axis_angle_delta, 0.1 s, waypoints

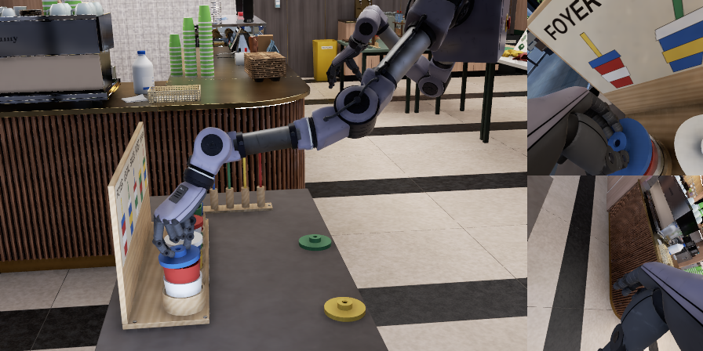R 421 -300 335, -12 -29 -95, 99 -8 -10, 96, tips 15 -12 123, 26 105 124, 5 106 125, -16 106 122, -40 102 103. L 461 738 150, -4 -7 -100, -50 -86 8, 25, tips 15 -28 124, 22 -67 125, 5 -68 125, -12 -42 56, -28 -39 51. Base. Camera -201 1726 670, 40 -86 -30, -91 -42 -2

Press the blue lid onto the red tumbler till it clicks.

right position: 0.0 0.0 0.0
left position: -0.1 -0.1 -0.5; rotation: 0.82 0.54 -0.17 0.2; gripper: 1.0; thumb: 0.2 -1.2 -0.4; index: -0.1 0.7 -0.2; middle: 0.0 0.7 -0.2; ring: 0.0 0.0 0.0; little: 0.0 0.0 0.1
base: 0.0 0.0 0.0
